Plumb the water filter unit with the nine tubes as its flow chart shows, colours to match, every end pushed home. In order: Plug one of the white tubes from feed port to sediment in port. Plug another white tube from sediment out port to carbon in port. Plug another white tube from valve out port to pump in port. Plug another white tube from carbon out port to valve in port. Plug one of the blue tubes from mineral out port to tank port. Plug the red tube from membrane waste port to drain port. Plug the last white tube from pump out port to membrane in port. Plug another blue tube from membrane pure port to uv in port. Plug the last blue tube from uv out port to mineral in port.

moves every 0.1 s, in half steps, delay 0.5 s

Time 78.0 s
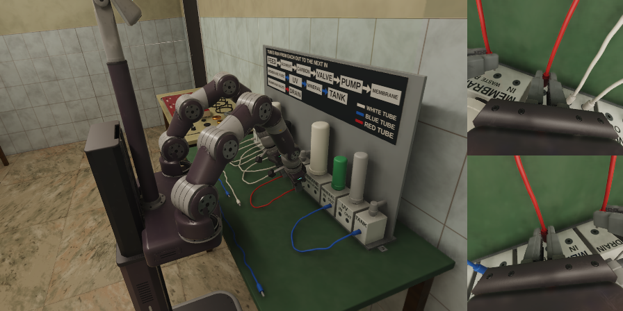C528 R549677504520593530468477592013e505570455 L540676530535593490466523591012e482566521

R502498496 L500498496
L501498494
R499500497
hold
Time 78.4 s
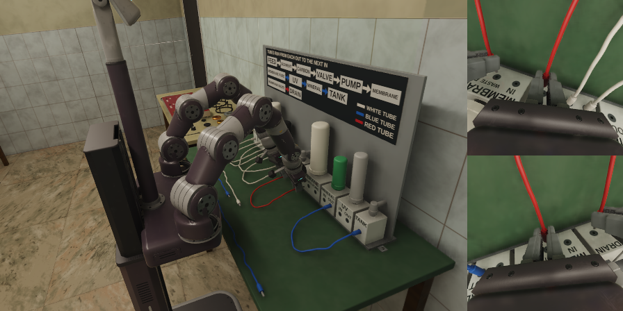C528 R549677505520593531467477591013e505571456 L540677530535593490467523592012e482567521

hold
R505496498501500498500 L501498507
R512494497 L507498514
R515496501501502498500 L509500513
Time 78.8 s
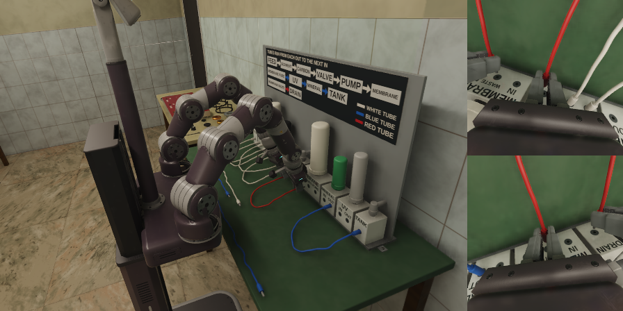C528 R550677504520593531467477591013e505571456 L541677529535593490467523592012e483567521

R514498502 L512500508
R514498504 L514498504501500498500
R514498504 L514498502
R516498503 L516496503
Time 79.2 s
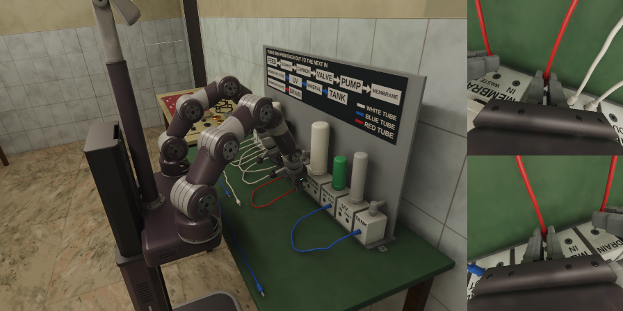C528 R550677504520593531467477591013e506571456 L541677530535593490467523592012e483567521

R520498505 L519496507
R523496507501500498500 L523498508
R531496510 L531498510
R531496510 L532498511
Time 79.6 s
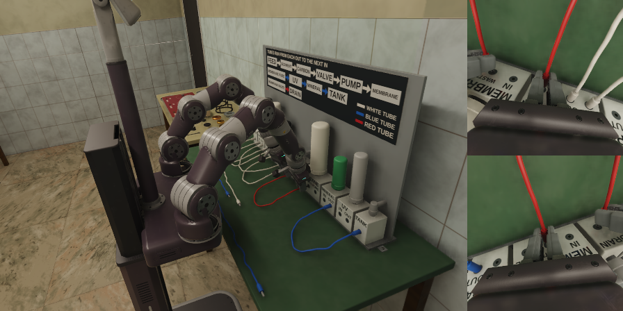C528 R554677505521593531467477592013e507572456 L544677532535593490467523592012e484568523

R534496512 L534496512
R538496513 L538496513
R540496514 L541498513
L541498513
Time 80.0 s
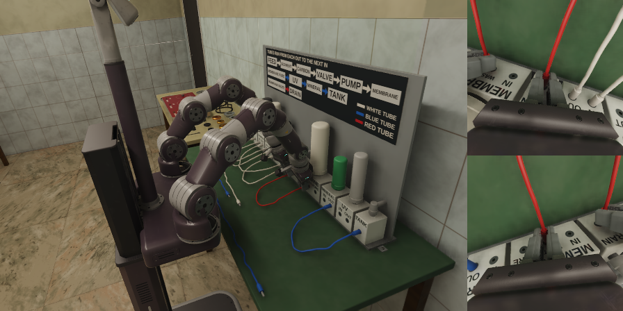C528 R556677506519593530467477592013e509574456 L546677533534593489467523592012e486570523

hold
hold
hold
R521498508 L522498506
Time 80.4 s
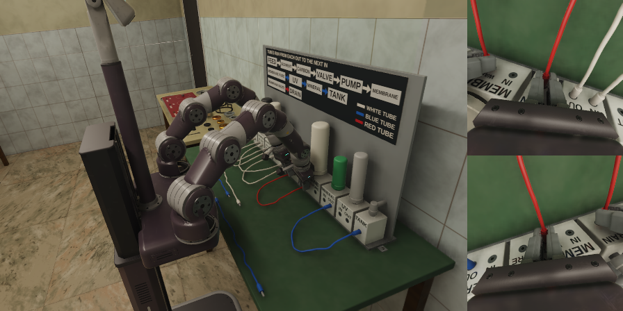C528 R557677506518594529467478592013e510576456 L547677533532594488467523592012e487572524

R510498502 L508500502
R498500499 L499500497
R493500497 L493500497
R491498496 L491500496
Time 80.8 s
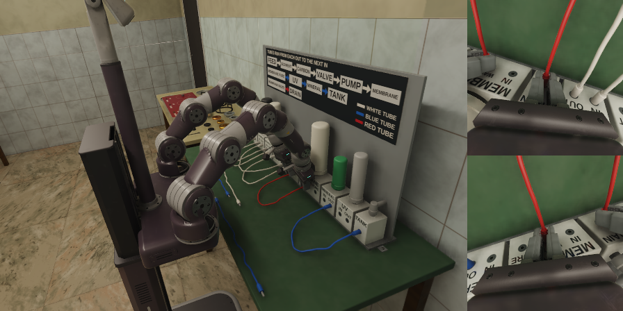C528 R557677506518594529467478592013e511577457 L548677534532594488467523592012e488572524

hold
hold
R494498495500500500510 L494500495500500500510
R495498496500500500509 L494500495
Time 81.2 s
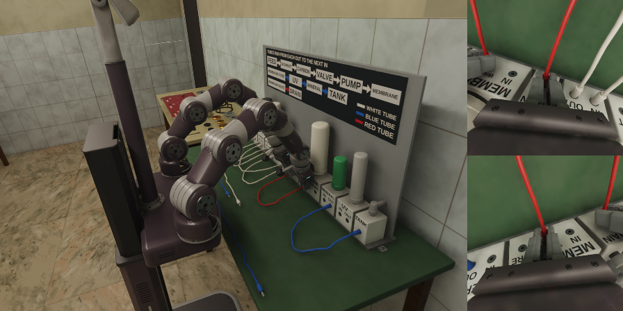C528 R557677506521593531467477592013e509575456 L548677534535593490467523592012e486570524

L495498496
R498496499 L500494500
R494488495500508500500 L492478503499494502500
R484474488500516500500 L477458507500486500500
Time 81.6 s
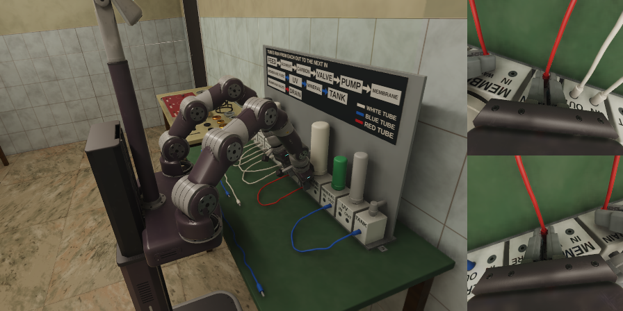C528 R557677506521593531467477592013e508574456 L548677534536593490467523592012e486569523

R467462480498524499500 L457442515502476501500
R457462475496532500500 L443442526504470502500
R452468475496536500500 L435450534503468504500
R450476474496538500500 L432462541505466504500
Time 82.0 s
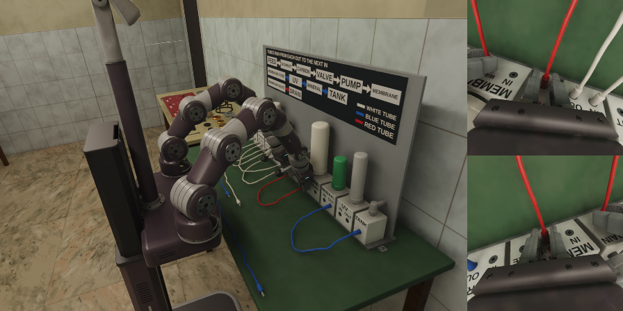C528 R556677506521593531468477592022e508573456 L547677533536593490467523592022e485569523

R448482475493538501500 L430474544505466504500
R446486474493538501500 L429480546505466504500
R444488474493538501500 L424484548504466506500
R443492471493536501500 L422488547506466507500
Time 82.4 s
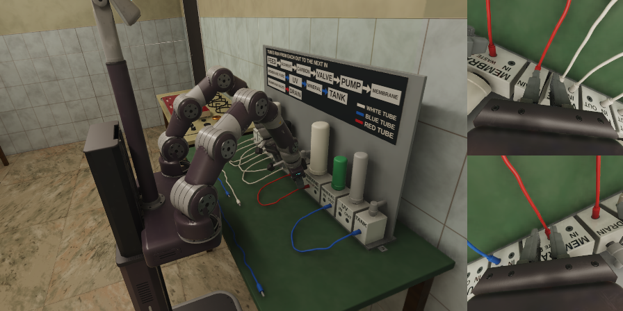C528 R550670502527593525486478597022e502566455 L538665538537593498451522584022e477559522

R443494471494536504500 L423494550506466507500
R442496473494538504500 L422496554504466506500
R444498474494538504500 L422498554503466508500
R442498473494538504500 L422498554503466508500
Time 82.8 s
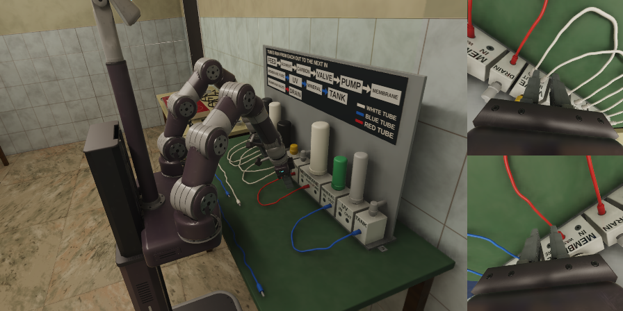C528 R539666497532594513514482597022e493560454 L523660547533594509431518570022e467551522

R444498474494536504500 L424500553504466506500
R445500472494538504500 L424502553504464506500
R447502473496538505500 L424504553503464508500
R448504473495538506500 L427506552503466508500
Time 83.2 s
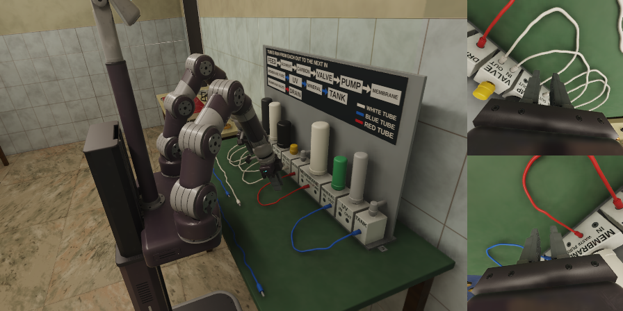C528 R527665491532595500539487591022e485557454 L507658558526595518415514551022e460547524

R448506473495538506500 L430510551503466508500
R450506474497538505500 L430512549503466508500
R452508475497536505500e492498507 L434516546501466507500
R455510474497536505500e498498510 L435520544501466507500
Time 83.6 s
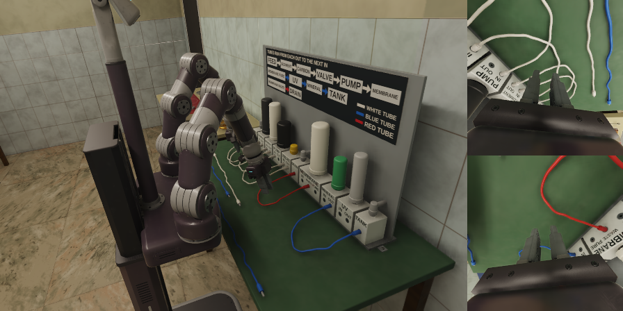C528 R515665486529595487563491577022e480556454 L491659570517595525405510528022e455546527

R457512475497538505500 L439528544501466507500
R460514477497536505500 L444532540501468507500
R471512482498528504500 L457528530500474504500
R480510486499518502500 L471520519501480503500
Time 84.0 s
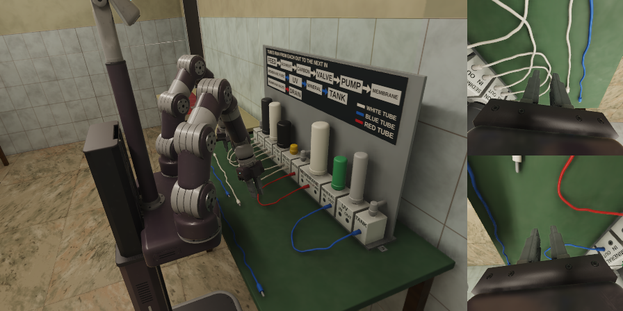C528 R505666481521595479582495557022e477556455 L476662580506596528400505504022e451549532

R489506490501510503500 L483510508
L493502501
hold
hold
